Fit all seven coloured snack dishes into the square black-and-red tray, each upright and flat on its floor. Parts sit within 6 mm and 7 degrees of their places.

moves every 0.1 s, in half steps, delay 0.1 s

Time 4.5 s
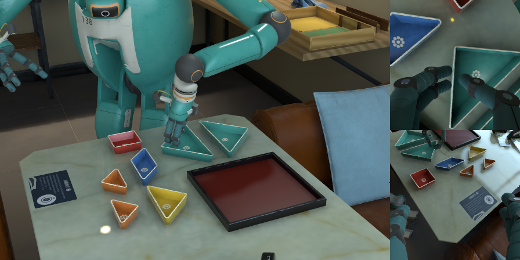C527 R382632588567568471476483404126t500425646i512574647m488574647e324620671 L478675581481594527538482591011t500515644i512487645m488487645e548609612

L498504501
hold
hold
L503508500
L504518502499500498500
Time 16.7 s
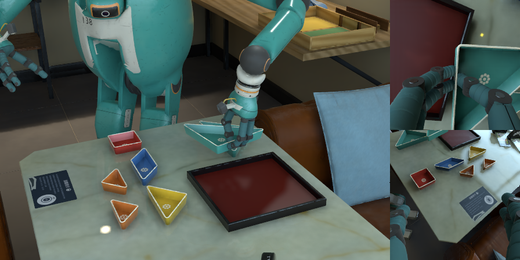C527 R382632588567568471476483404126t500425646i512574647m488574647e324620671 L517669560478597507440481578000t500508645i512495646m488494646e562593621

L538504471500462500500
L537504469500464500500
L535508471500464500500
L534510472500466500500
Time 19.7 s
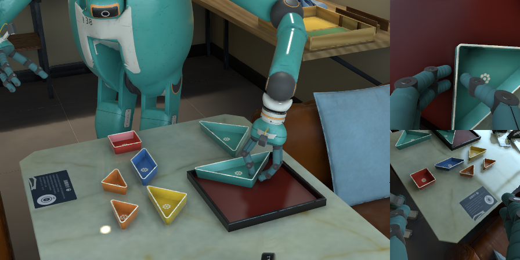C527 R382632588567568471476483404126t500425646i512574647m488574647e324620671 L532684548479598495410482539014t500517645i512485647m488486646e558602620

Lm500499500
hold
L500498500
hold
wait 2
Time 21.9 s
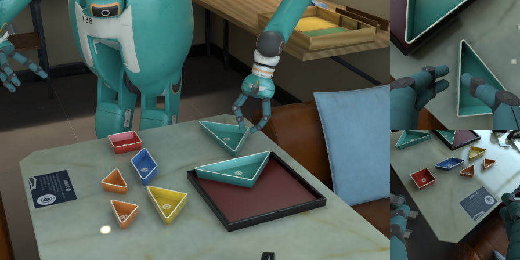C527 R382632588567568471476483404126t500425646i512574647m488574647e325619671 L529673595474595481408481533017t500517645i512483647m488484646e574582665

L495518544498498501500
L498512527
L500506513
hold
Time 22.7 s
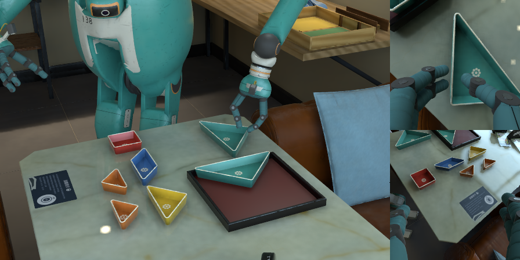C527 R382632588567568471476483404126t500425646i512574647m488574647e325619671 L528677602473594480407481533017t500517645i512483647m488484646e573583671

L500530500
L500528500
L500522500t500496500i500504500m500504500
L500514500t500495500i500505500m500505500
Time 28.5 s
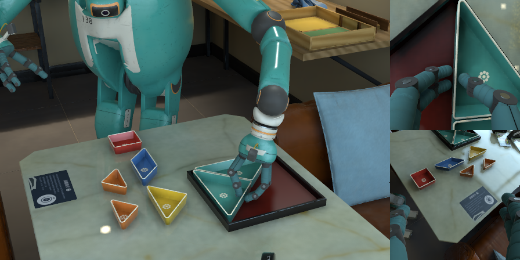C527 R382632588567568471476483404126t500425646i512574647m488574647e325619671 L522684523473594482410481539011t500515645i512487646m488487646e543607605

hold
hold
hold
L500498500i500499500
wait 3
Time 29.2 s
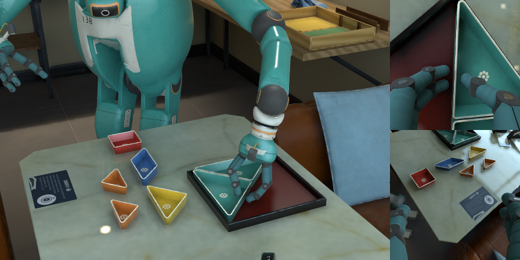C527 R382632588567568471476483404126t500425646i512574647m488574647e325619671 L522683523473594482410481539016t500517645i512484646m488484646e544607605

L500488500
L500472500e513494508
L497456500e518486507
L490448497e516478505
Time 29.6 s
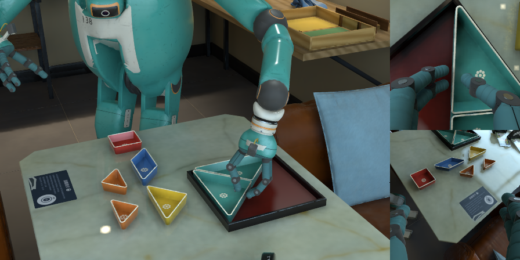C527 R382632588567568471476483404126t500425646i512574647m488574647e325620671 L522680523473594482410481539016t500517645i512484646m488484646e545606606

L474440489497498500500
L456452488498498497500
L435470484498500497500
L419484479498500497500
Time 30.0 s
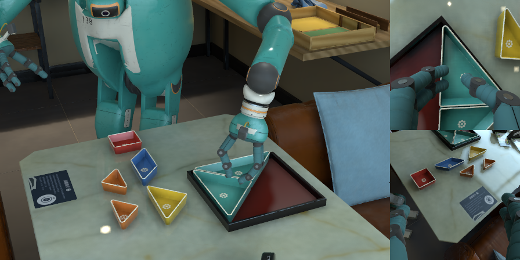C527 R382632588567568471476483404126t500425646i512574647m488574647e325620671 L515669521474595480409483538016t500517645i512483646m488484646e547602606

L406496476496500495500
L401498472494500495500
L399500473495500496500
L399500473496500495500
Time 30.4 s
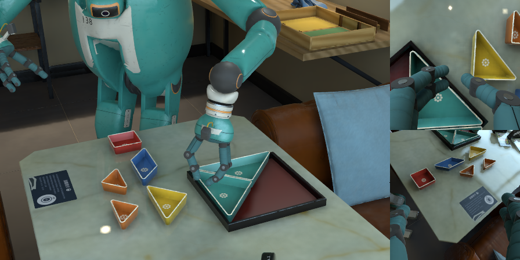C527 R382632588567568471476483404126t500425646i512574647m488574647e325620671 L495667516477595477409488539016t500517645i512483646m488484646e539603599

L399506473495500494500
L401510475494500495500
L402518476495500496500
L406522476496500495500e414518472
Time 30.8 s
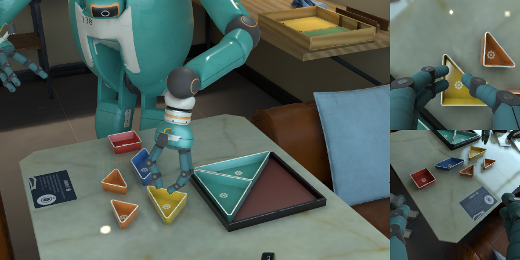C527 R382632588567568471476483404126t500425646i512574647m488574647e325620671 L473669510481595474408492539016t500517645i512483646m488484646e525606591

L419526479496500495500e419516479
L435526484495500496500
L459520489
L475514494
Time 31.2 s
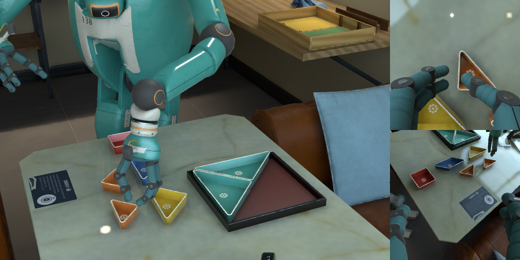C527 R382632588567568471476483404126t500425646i512574647m488574647e325620671 L457674506483594471408496540016t500517645i512483646m488484646e508609586

L488506497
hold
hold
hold
hold
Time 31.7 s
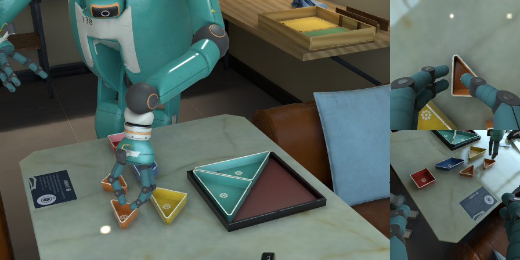C527 R382632588567568471476483404126t500425646i512574647m488574647e325620671 L455675506483594471408496539016t500517645i512483646m488484646e504609585

L503510498
L503520498
L502528499500500497500
L502530499
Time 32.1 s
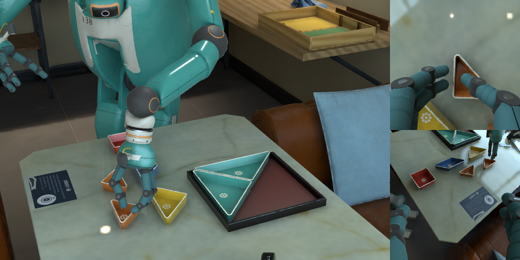C527 R382632588567568471476483404126t500425646i512574647m488574647e325620671 L455678505484594471408496539016t500517645i512483646m488484646e503610585

L502526499
L502520499t500497500i500503500m500503500
L500514500t500496500i500504500m500504500
L498508501
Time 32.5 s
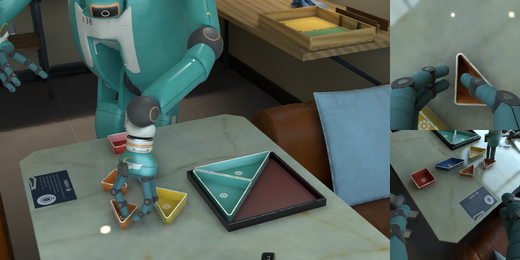C527 R382632588567568471476483404126t500425646i512574647m488574647e325620671 L456684505485594471408497539014t500516645i512485646m488485646e501611586

Lt500496500i500504500m500504500
Lt500496500i500504500m500504500
Li500504500m500504500
Lt500496500i500504500m500504500
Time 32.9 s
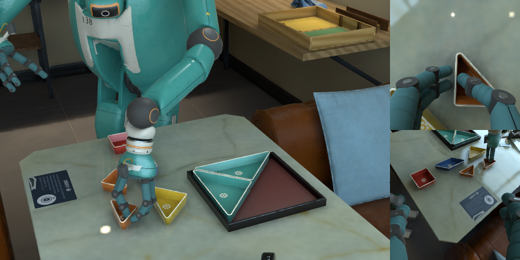C527 R382632588567568471476483404126t500425646i512574647m488574647e325620671 L455684505485594471408497539004t500511645i512489646m488490646e500611586

Lt500496500i500504500m500504500
Lt500498500i500504500m500504500
L502498499t500494497i500505498m500504498
L500488500t500483490i500513493m500513493
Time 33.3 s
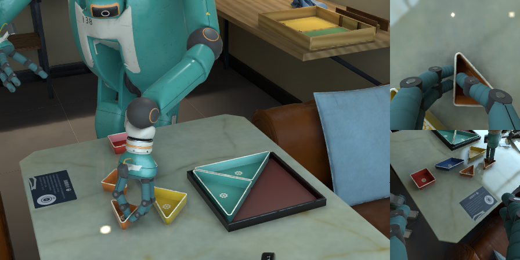C527 R382632588567568471476483404126t500425646i512574647m488574647e325620671 L455684505485594471408497539000t500509646i512492647m488492647e500611586

L499474498t500473482i500521488m500521488
L502456499t500472481i500522487m500522487
L504444499500498500500i500522488m500522488
L511442502501492502500t500473483
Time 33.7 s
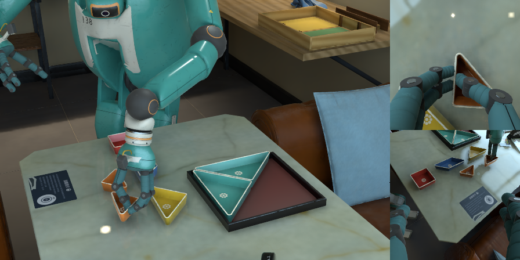C527 R382632588567568471476483404126t500425646i512574647m488574647e325620671 L456677505485594471408497539000t500507644i512493646m488493646e503610585

L521448502501486502500
L534466505500480500500
L544484505500472500500e531504511
L552496506500466500500
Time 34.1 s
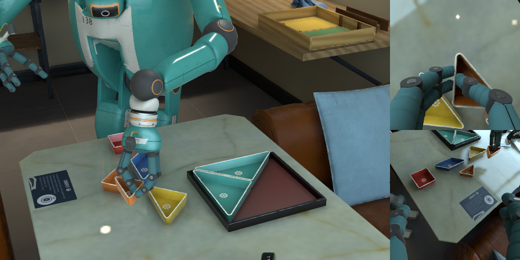C527 R382632588567568471476483404126t500425646i512574647m488574647e325620671 L461668506488594469404497528000t500507644i512493646m488493646e510606585

L558498507500464500500
L559500505500462500500
L559502505502462499500
L559500505502462499500
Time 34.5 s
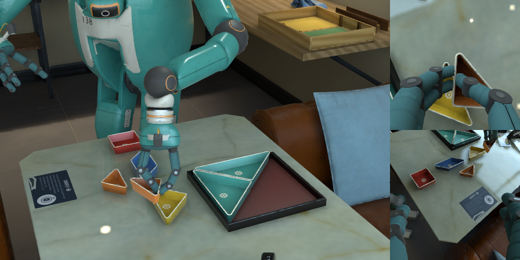C527 R382632588567568471476483404126t500425646i512574647m488574647e325620671 L474668507497594467400497501000t500507644i512493646m488493646e517608588

L558500507500462500500
L559500505500462500500
L558500507500462500500
L559500505499462498500
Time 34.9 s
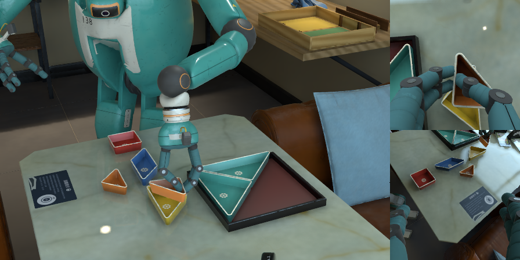C527 R382632588567568471476483404126t500425646i512574647m488574647e325620671 L487668508506595468404497472000t500507644i512493646m488493646e522607590

L559500505499462498500
L560500507502462499500e513504510
L559498505500462500500
L558502507500462500500
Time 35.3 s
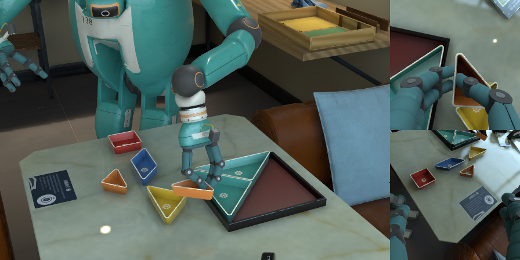C527 R382632588567568471476483404126t500425646i512574647m488574647e325620671 L500667509515594471416497446000t500507644i512493646m488493646e526607592

L559500505500462500500
L559502505500462500500
L559506505500462500500
L559510505502462499500
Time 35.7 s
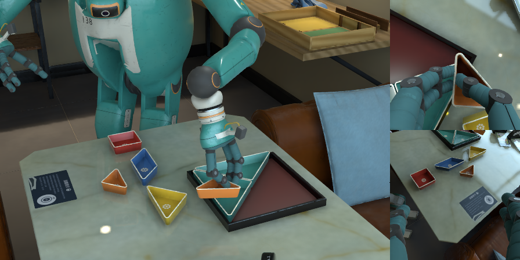C527 R382632588567568471476483404126t500425646i512574647m488574647e325620671 L513668511522594476434496425000t500507644i512493646m488493646e528607593

L555512503502464499500
L545512503499470498500
L536512505499476498500
L527510502500484500500t500474483m500523487
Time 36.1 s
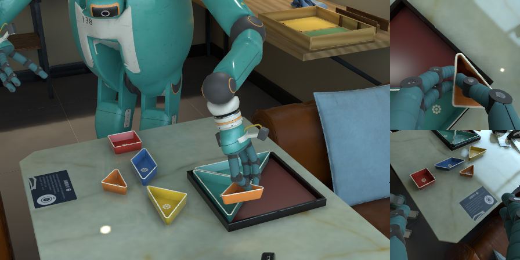C527 R382632588567568471476483404126t500425646i512574647m488574647e325620671 L524671512528594482455497411000t500507644i512493646m488493646e529607593

L516508501500490500500
hold
hold
L500500500
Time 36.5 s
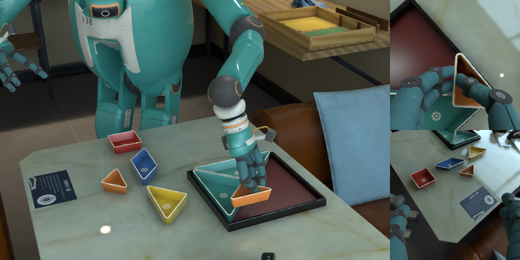C527 R382632588567568471476483404126t500425646i512574647m488574647e325620671 L527672512529594484461497408000t500507644i512493646m488494646e528607593

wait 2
L502506499502498499500
L502514499504496499500
L502524499
L502528499502498499500
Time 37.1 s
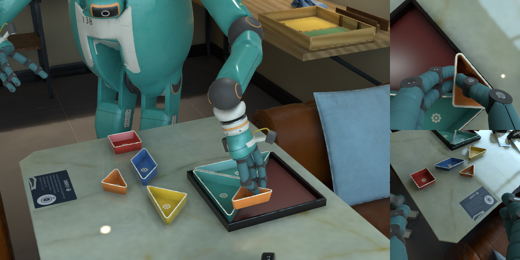C527 R382632588567568471476483404126t500425646i512574647m488574647e325620671 L527674512530595486462499407000t500507644i512493646m488494646e526607592

L502528499
L500526500
L500524500
L500520500
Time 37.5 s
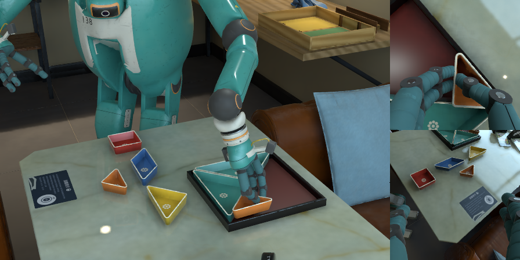C527 R382632588567568471476483404126t500425646i512574647m488574647e325620671 L528680512530594487463499407000t500507644i512493646m488494646e523608591

L500516500
L501510502t500480489i500517492m500518491
L500504500t500493497i500506498m500506498
Lt500501500i500499500m500499500
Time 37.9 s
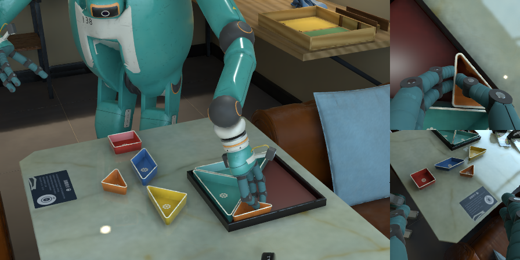C527 R382632588567568471476483404126t500425646i512574647m488574647e325620671 L528683512530594487463499407000t500507644i512493646m488493646e521609591

Lt500502500i500498500m500498500
Lt500503499i500497499m500497499
Lt500503499i500496499m500496499
Lt500507500i500494500m500493500
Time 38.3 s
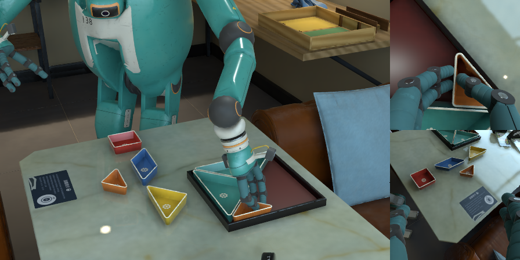C527 R382632588567568471476483404126t500425646i512574647m488574647e325620671 L527683512530594487463499407003t500511644i512490646m488491646e521609591

Lt500506501i500494501m500494501
hold
Lt500502501
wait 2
L500498500
hold
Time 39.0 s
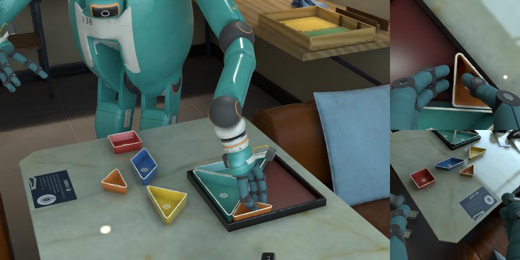C527 R382632588567568471476483404126t500425646i512574647m488574647e325620671 L528683512530594487463499407016t500517645i512484646m488484646e521609591

hold
hold
L500488500
L500474500
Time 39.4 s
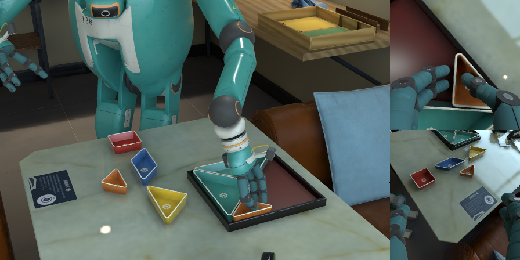C527 R382632588567568471476483404126t500425646i512574647m488574647e325620671 L528683512530594487463499407016t500517645i512484646m488484646e521609591

L496460501500502500500
L490452503503504500500e515492504
L477448503504508499500
L461454505503514498500
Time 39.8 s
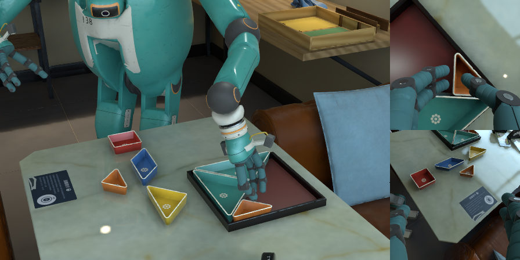C527 R382632588567568471476483404126t500425646i512574647m488574647e325620671 L526674512530595487461500408016t500517645i512484646m488484646e525608591

L442470506505522496500
L427486510508528494500
L416494511511532494500
L411498512511534494500
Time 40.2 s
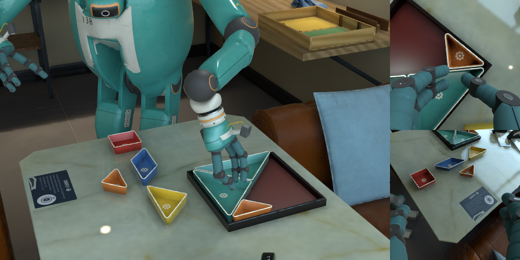C527 R382632588567568471476483404126t500425646i512574647m488574647e325620671 L513668514531594486445506416016t500517645i512484646m488484646e524607591

L408500512511534494500
L410502510508534494500
L408506512508534494500
L410510513511534494500
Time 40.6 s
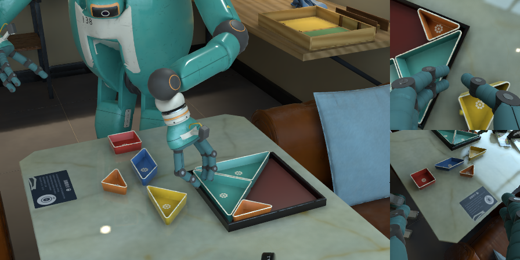C527 R382632588567568471476483404126t500425646i512574647m488574647e325620671 L491669517532593484425515436016t500517645i512484646m488484646e515608587

L411514512511534494500
L416522511510532493500
L429526509508526494500
L443522508506522495500
